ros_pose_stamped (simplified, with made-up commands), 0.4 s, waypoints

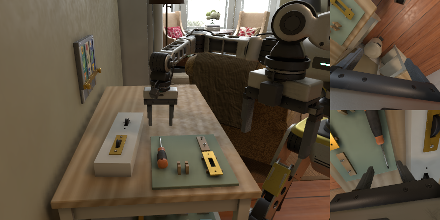R 421 -381 105, 1 0 -100, 82 -57 1, 60. L 463 51 249, 0 0 -100, 0 100 0, 110. Base. Camera 878 272 483, -54 -75 -39, -81 59 0
right_pose: {position: {x: 0.4213, y: -0.3809, z: 0.1053}, orientation: {x: 0.887, y: 0.462, z: 0.003, w: 0.004}}
right_gripper: {position: 0.0599}
left_pose: {position: {x: 0.4629, y: 0.0512, z: 0.2489}, orientation: {x: 0.001, y: -1.000, z: 0.000, w: 0.000}}
left_gripper: {position: 0.1100}
base: {forward: 0.0000, left: 0.0000, turn_left: 0.000}

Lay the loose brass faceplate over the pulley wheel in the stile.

right_pose: {position: {x: 0.3757, y: -0.2224, z: 0.0943}, orientation: {x: 0.878, y: 0.478, z: 0.003, w: 0.002}}
left_pose: {position: {x: 0.4630, y: 0.0513, z: 0.2489}, orientation: {x: 0.001, y: -1.000, z: 0.000, w: 0.000}}
